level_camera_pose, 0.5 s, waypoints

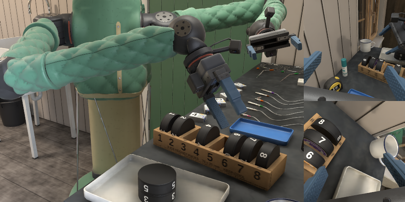R 163 249 595, 42 72 -56, 8 -64 -77, 98. L 351 165 875, -12 11 -99, -96 25 15, 110. Camera 397, 0 34 94, 100 0 0
R541562399542572444508436423098 L588541469488511401404525515110

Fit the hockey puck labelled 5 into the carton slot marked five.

R522564398534571439567436462108
